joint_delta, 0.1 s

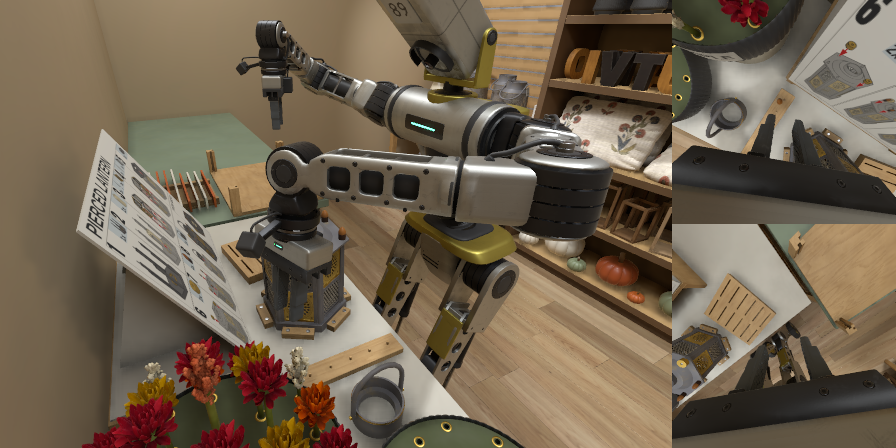R joints 126 81 -94 119 -68 114 -108, 307 -349 314, 0 1 -100, -48 -88 -1, 45. L joints 99 40 -98 92 -91 85 -111, 513 194 181, 14 5 -99, 30 -95 0, 25. Torso joints 422. Base. Camera 654 588 546, -43 -76 -48, -87 49 0

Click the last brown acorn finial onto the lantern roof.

R503497502497503504501500 L447508463499455431503500 T497
